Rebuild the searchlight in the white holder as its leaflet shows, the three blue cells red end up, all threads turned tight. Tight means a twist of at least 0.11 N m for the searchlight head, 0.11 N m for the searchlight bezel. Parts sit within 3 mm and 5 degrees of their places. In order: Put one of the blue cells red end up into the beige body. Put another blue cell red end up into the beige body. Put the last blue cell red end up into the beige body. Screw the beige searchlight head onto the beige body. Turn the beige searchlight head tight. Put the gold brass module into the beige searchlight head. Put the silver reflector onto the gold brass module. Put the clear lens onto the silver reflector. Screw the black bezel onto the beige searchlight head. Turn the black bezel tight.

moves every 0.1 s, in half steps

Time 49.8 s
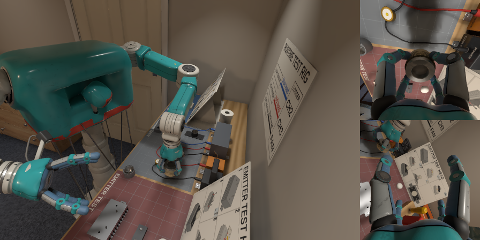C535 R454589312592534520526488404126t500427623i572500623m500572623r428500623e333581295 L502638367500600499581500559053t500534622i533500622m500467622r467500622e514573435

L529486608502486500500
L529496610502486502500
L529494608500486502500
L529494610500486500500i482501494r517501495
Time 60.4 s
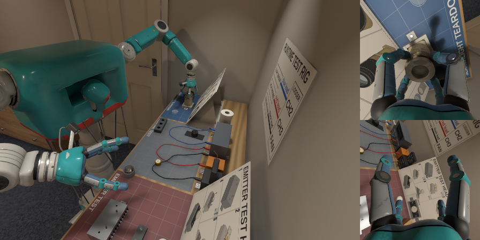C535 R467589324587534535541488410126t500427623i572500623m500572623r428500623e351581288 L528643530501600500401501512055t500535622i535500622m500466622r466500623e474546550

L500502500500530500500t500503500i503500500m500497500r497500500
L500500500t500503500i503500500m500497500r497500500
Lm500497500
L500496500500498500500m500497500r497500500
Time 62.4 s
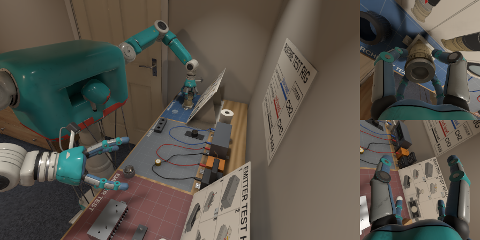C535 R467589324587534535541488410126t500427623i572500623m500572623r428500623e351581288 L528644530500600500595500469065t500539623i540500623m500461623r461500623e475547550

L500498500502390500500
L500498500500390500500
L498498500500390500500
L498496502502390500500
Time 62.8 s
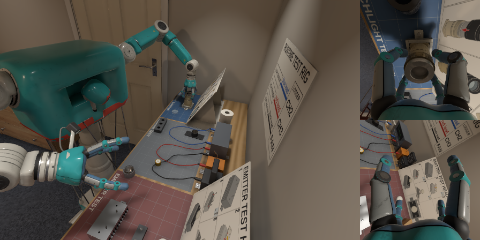C535 R467589324587534535541488410126t500427623i572500623m500572623r428500623e351581288 L528644530500600500587500548065t500539623i540500623m500461623r461500623e475547550

L500496502502390500500
L500498500502390500500
L500498500500392500500
L498498500500392500500
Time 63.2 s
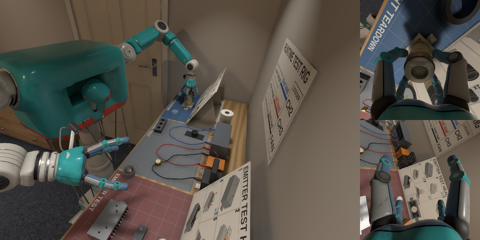C535 R467589324587534535541488410126t500427623i572500623m500572623r428500623e351581288 L528644530500600500535500594065t500539623i540500623m500461623r461500623e475547550

L498498502502390500500
L500498500502390500500t500497500i498500500m500503500r502500501
L500498500500390500500t500495500i495500500m500505500r505500500
L500498500500394500500t500495500m500505500
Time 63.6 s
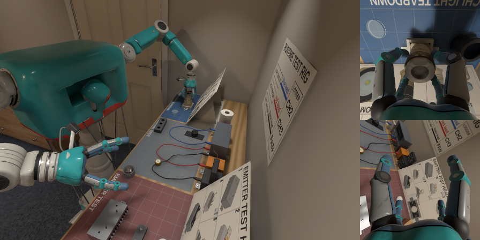C535 R467589324587534535541488410126t500427623i572500623m500572623r428500623e351581288 L528644530500600500447500585059t500536623i537500623m500464623r463500623e474547550

L500498500500426500500t500494500i495500500m500505500r505500500
L498498500t500499500i495500500m500504500r505500500
L500498500500494500500t500495499i493500499m500507498r506500499
L500498500t500489496i486500496m500515495r513500496
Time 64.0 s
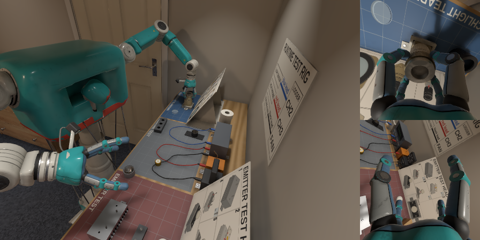C535 R467589324587534535541488410126t500427623i572500623m500572623r428500623e351581288 L528644530500600500429500570055t500535624i535500623m500466623r466500623e474547550

Lt500484494i479500493m500521492r519500493
L500498500500504500500t500485495m500520493
L500496500500538500500r518500494
L500496500500580500500
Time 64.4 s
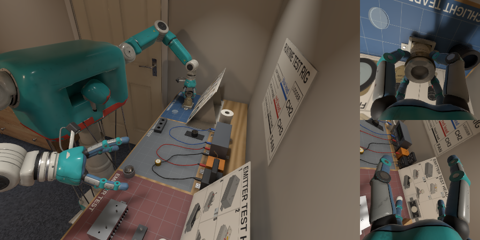C535 R467589324587534535541488410126t500427623i572500623m500572623r428500623e351581288 L528644530500600500444500583052t500533623i534500623m500467623r468500622e475547550

L500496500498602500500
L500496500498608500500
L500496500498610498500
L500496500498610498500
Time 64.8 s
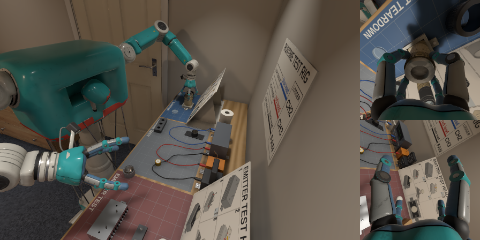C535 R467589324587534535541488410126t500427623i572500623m500572623r428500623e351581288 L528644530500600500510500599052t500533623i534500623m500467623r468500622e475547550

L500496500500610500500
L500496500500610500500
L500496500498610500500
L500496500498610500500
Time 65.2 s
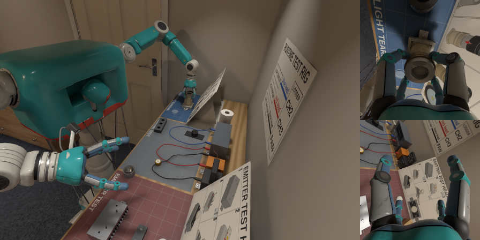C535 R467589324587534535541488410126t500427623i572500623m500572623r428500623e351581288 L528644530500600500585500552052t500533623i534500623m500467623r468500622e475547550

L500496500498610500500
L500496500498610500500
L500498500498610500500
L500498500498610500500
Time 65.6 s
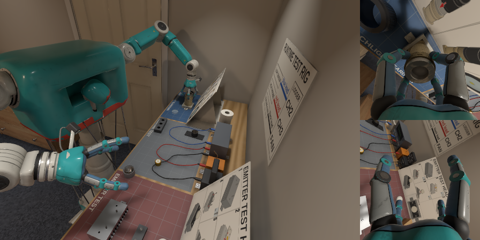C535 R467589324587534535541488410126t500427623i572500623m500572623r428500623e351581288 L528644530500600500596500474052t500533623i534500623m500467623r468500622e475547550

L498498500498610500500
L500498502498610500500
L500496502498608500500
L500496500498610500500
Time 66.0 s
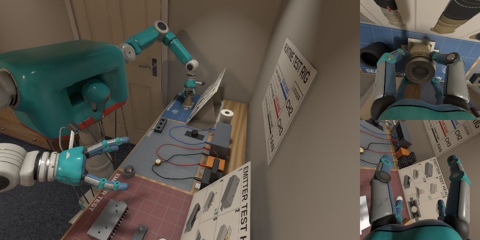C535 R467589324587534535541488410126t500427623i572500623m500572623r428500623e351581288 L528644530500600500548500412052t500533623i534500623m500467623r468500622e474547550

L500498500498610500500
L500498500498610500500
L500496500498610500500
L500496500498610500500
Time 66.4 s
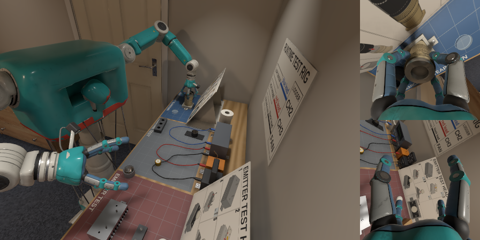C535 R467589324587534535541488410126t500427623i572500623m500572623r428500623e351581288 L528644530500600500468500405052t500533623i534500623m500467623r468500622e474547550

L500496500498610500500
L500496500498610500500
L500496500498610500500
L500496500498610500500t500488497i483501495m500516495r515501496
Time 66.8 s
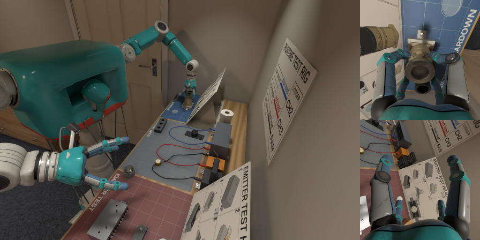C535 R467589324587534535541488410126t500427623i572500623m500572623r428500623e351581288 L529644530500600500409500458052t500533623i534500623m500467623r468500622e474547550

L500496500498610498500t500495499i493500499m500507499r507500499
L500496500500606498500t500501500i501500500m500499500r499500500
L500496500500574500500t500502500i502500500m500498500r498500500
L500498500500530500500t500503500i503500500m500497500r497500500
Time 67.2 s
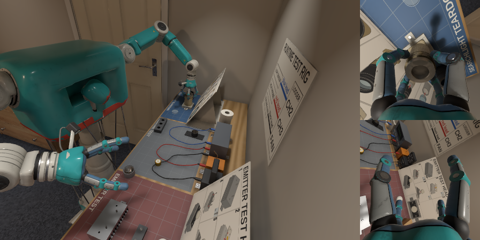C535 R467589324587534535541488410126t500427623i572500623m500572623r428500623e351581288 L529644530500600500401500517056t500536623i536500623m500466623r466500623e474548550

Lt500503500i504500500m500496500r497500500
L498498500500500500500i503500500r497500500
L498498500500496500500
L498498502500464500500t500501500m500498500r498500500
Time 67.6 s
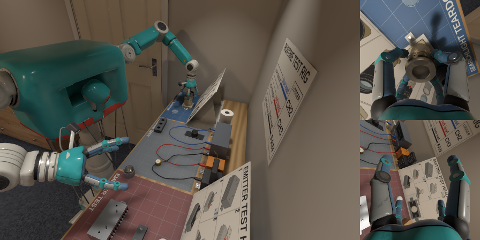C535 R467589324587534535541488410126t500427623i572500623m500572623r428500623e351581288 L529644530500600500402500519062t500538623i539500623m500463623r463500623e474547550

L498498502500420500500m500498500r498500500
L498498500500396500500
L500498500502390500500i501500500
L500498500502390500500
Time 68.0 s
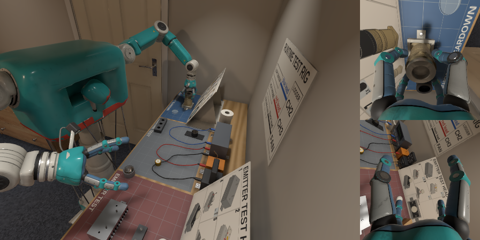C535 R467589324587534535541488410126t500427623i572500623m500572623r428500623e351581288 L529644530500600501417501444064t500539623i539500623m500461623r461500623e474547550

L500498500500390500500
L498498502500390500500
L498496502500390500500
L498496500502390500500
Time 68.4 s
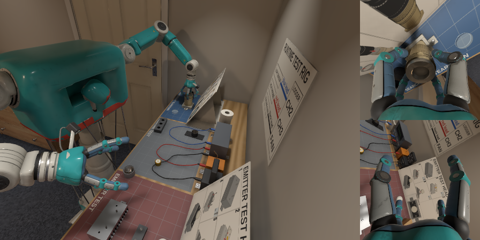C535 R467589324587534535541488410126t500427623i572500623m500572623r428500623e351581288 L529644530500600500484500401064t500539623i539500623m500461623r461500623e474547550

L500498500502392500500
L500498500500392500500
L500498502500390500500
L498498502502390500500
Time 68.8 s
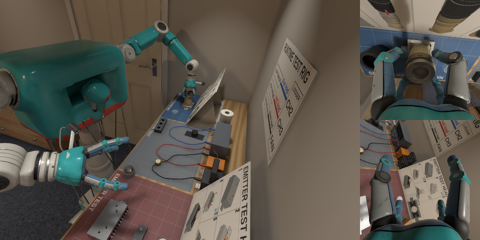C535 R467589324587534535541488410126t500427623i572500623m500572623r428500623e351581288 L529644530500600500561500421064t500539623i539500623m500461623r461500623e474547550

L498498500502390500500
L500498500500390500500
L500498500500390500500
L500498500502390500500
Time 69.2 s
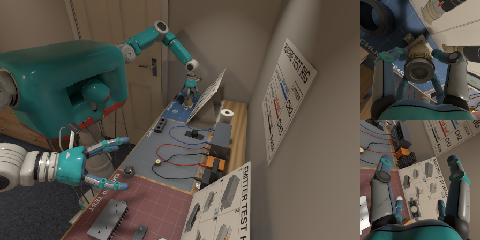C535 R467589324587534535541488410126t500427623i572500623m500572623r428500623e351581288 L529644530500600500599500489064t500539623i539500623m500461623r461500623e474548550

L498498500502390500500
L498496500502390500500
L500496500500392500500
L500498500500390500500
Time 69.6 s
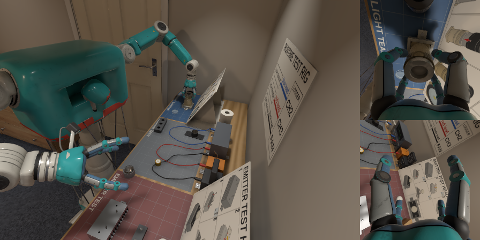C535 R467589324587534535541488410126t500427623i572500623m500572623r428500623e351581288 L529644530500600500576500565064t500539623i539500623m500461623r461500623e474548550

L500498502502390500500
L500498502502392500500
L500498500502390500500
L498498500500390500500
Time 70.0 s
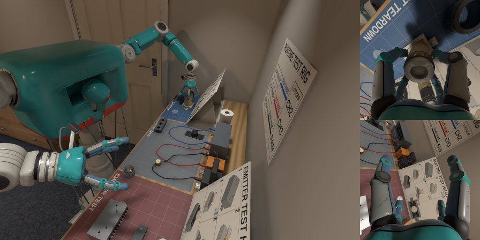C535 R467589324587534535541488410126t500427623i572500623m500572623r428500623e351581288 L529644530500600500505500600064t500539623i539500623m500461623r461500623e474548550

L498498500500390500500t500497500i498500500m500502500r502500500
L498498502502390500500t500495500i495500500m500505500r505500500
L500498500502394500500t500495500
L500498500500426500500t500495500i495500500m500505500r504500500
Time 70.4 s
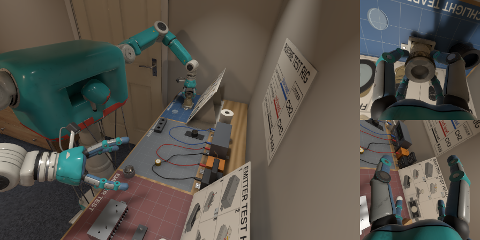C535 R467589324587534535541488410126t500427623i572500623m500572623r428500623e351581288 L529644530500600501434500575057t500535623i536500623m500465623r465500623e474548550

L500496500500468500500t500499500i495500500m500505500r504500500
Lt500495499i493500499m500506499r506500499
Lt500490497i486500496m500514496r513500497
L500498500500504500500t500484495i479500493m500520493r519500494
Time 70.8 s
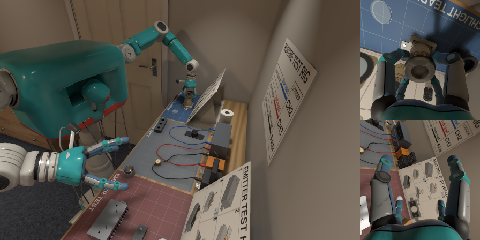C535 R467589324587534535541488410126t500427623i572500623m500572623r428500623e351581288 L529644530500600501429500570054t500534623i535500623m500467623r467500623e474548550

L500498500498538500500
L500496500498580500500
L500496500498604500500m500518494
L500496500500610500500
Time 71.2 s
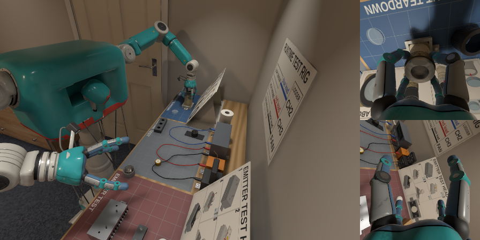C535 R467589324587534535541488410126t500427623i572500623m500572623r428500623e351581288 L529644530500600500480500598053t500534623i534500623m500467623r468500623e474548550

L500496500498610500500
L500498500498610500500
L500498500498610498500
L500498500498610500500
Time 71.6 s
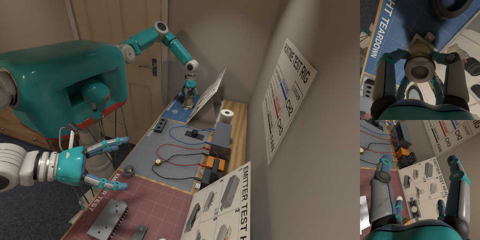C535 R467589324587534535541488410126t500427623i572500623m500572623r428500623e351581288 L529644530500600500549500587053t500534623i534500623m500467623r468500623e474548551

L500496500498610500500
L500498500498610500500
L500498500498610500500
L500498502498610500500
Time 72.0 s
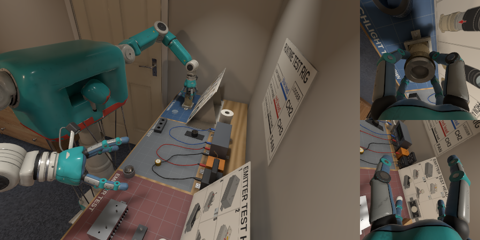C535 R467589324587534535541488410126t500427623i572500623m500572623r428500623e351581288 L528644530500600500599500514053t500534623i534500623m500467623r468500623e474548551

L500498502498610498500
L500498502498610498500
L500498500500610500500
L502498500500610500500
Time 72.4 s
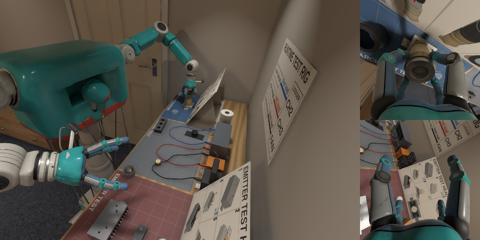C535 R467589324587534535541488410126t500427623i572500623m500572623r428500623e351581288 L528644530500600501578500438053t500534623i534500623m500467623r468500623e474548551

L502498500498610500500
L502498502498610500500
L500498502498610500500
L500498500498610500500
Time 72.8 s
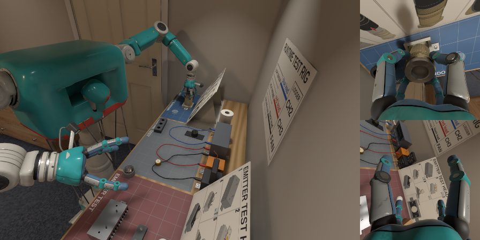C535 R467589324587534535541488410126t500427623i572500623m500572623r428500623e351581288 L528644530500600500508500400053t500534623i534500623m500467623r468500623e474548551

L502498500498610500500
L502498500498610500500
L502498500498610498500
L500498500498610498500
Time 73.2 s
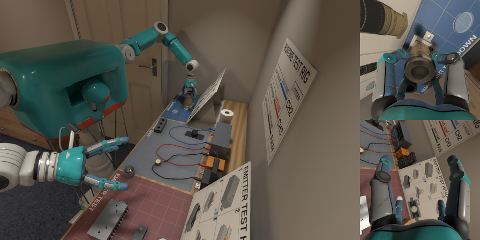C535 R467589324587534535541488410126t500427623i572500623m500572623r428500623e351581288 L529644530500600500433500426053t500534623i534500623m500467623r468500623e474548551

L500496500498610500500
L502496498500610500500t500488496i483501495m501516495r515501495
L502496498500610500500t500495499i493500499m500507499r507500499
L500496498498608500500t500501500i501500500m500499500r499500500
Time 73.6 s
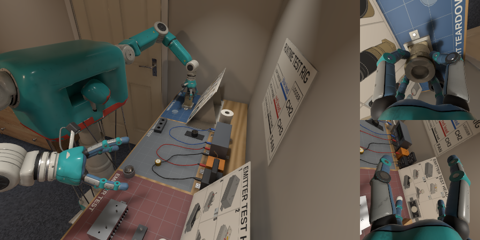C535 R467589324587534535541488410126t500427623i572500623m500572623r428500623e351581288 L529644530500600501400500498054t500534623i535500623m500467623r467500623e474549551

L500498500498574500500t500502500i502500500m500498500r498500500
Lt500503500i503500500m500497500r497500500
L498498500500506500500t500503500i504500500m500496500r496500500
Li503500500r497500500
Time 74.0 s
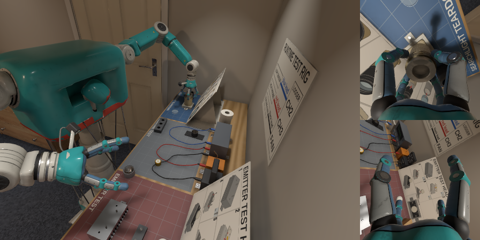C535 R467589324587534535541488410126t500427623i572500623m500572623r428500623e351581288 L529644530500600500402500521061t500538623i538500623m500464623r464500623e474549551

L498498500500496500500
L498498500500464500500m500498500r498500500
L500498500500424500500m500498500r498500500
L500498502502400500500
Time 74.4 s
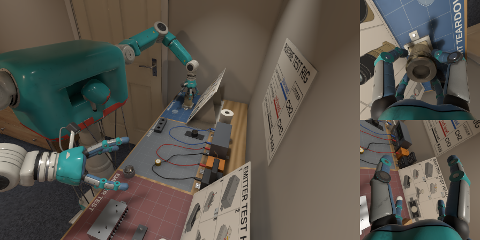C535 R467589324587534535541488410126t500427623i572500623m500572623r428500623e351581288 L529644530500600500400500494063t500539623i539500623m500462623r462500623e474549551

L498498502502394500500
L498498500500392500500t500501500
L498498500500394500500
L498498502502394500500
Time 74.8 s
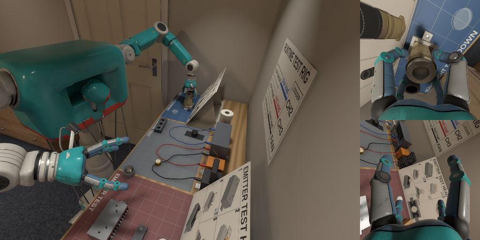C535 R467589324587534535541488410126t500427623i572500623m500572623r428500623e351581288 L529644530500600500442500419065t500540623i539500623m500461623r461500623e474549551

L498498502502394500500
L500496500502392500500
L500496500502392500500
L500498500500394500500
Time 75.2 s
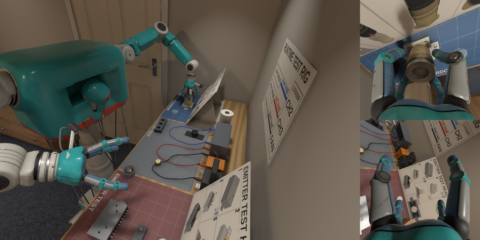C535 R467589324587534535541488410126t500427623i572500623m500572623r428500623e351581288 L529644530500600500518500402065t500540623i539500623m500461623r461500623e474549551

L500498500500394500500
L498498502502392500500
L498498500502394500500
L500498500502394500500
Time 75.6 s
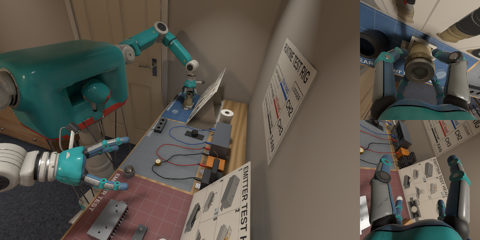C535 R467589324587534535541488410126t500427623i572500623m500572623r428500623e351581288 L529644530500600500582500443065t500540623i539500623m500461623r461500623e474549551

L500498500502392500500t500497500i498500500m500502500r502500500
L500498500502394500500t500495500i495500500m500505500r505500500
L498498500500398500500t500495500
L498498502500430498500t500495500i495500500m500505500r505500500
